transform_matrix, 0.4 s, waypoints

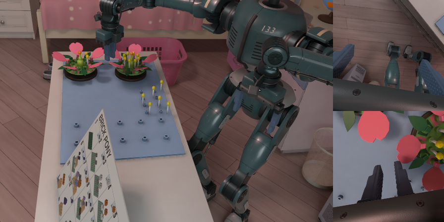R 440 -408 144, 0 0 -100, -97 -22 0, 21. L 409 252 257, 0 0 -100, 0 -100 0, 110. Base. Camera 1157 625 858, -57 -55 -61, -74 66 10
right matrix: 0.223 -0.975 0.002 0.440 -0.975 -0.223 0.003 -0.408 -0.002 -0.003 -1.000 0.144; gripper: 0.021
left matrix: 1.000 0.001 -0.001 0.409 0.001 -1.000 0.000 0.252 -0.001 0.000 -1.000 0.257; gripper: 0.110
base: 0.000 0.000 0.000

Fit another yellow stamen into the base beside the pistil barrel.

right matrix: 0.394 -0.919 0.000 0.423 -0.919 -0.394 0.007 -0.264 -0.006 -0.003 -1.000 0.110
left matrix: 1.000 0.001 0.000 0.409 0.001 -1.000 -0.001 0.252 0.000 0.001 -1.000 0.257
